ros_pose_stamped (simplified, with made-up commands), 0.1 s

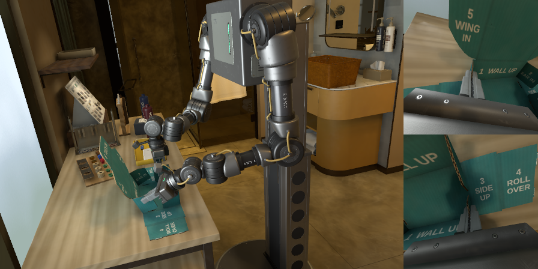R 414 -106 45, 3 0 -100, -1 -100 0, 2. L 495 119 67, 79 -33 -52, -32 -94 11, 2. Base. Camera 501 1094 641, -22 -91 -35, -96 26 -9
right_pose: {position: {x: 0.4138, y: -0.1057, z: 0.0451}, orientation: {x: -1.000, y: 0.005, z: -0.016, w: 0.001}}
right_gripper: {position: 0.0022}
left_pose: {position: {x: 0.4945, y: 0.1194, z: 0.0669}, orientation: {x: 0.863, y: -0.118, z: 0.475, w: 0.126}}
left_gripper: {position: 0.0023}
base: {forward: 0.0000, left: 0.0000, turn_left: 0.000}

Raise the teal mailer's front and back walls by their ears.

right_pose: {position: {x: 0.4128, y: -0.1055, z: 0.0391}, orientation: {x: -1.000, y: 0.009, z: -0.019, w: 0.000}}
right_gripper: {position: 0.0000}
left_pose: {position: {x: 0.4888, y: 0.1189, z: 0.0610}, orientation: {x: 0.864, y: -0.133, z: 0.473, w: 0.112}}
left_gripper: {position: 0.0046}
base: {forward: -0.0001, left: 0.0000, turn_left: 0.000}
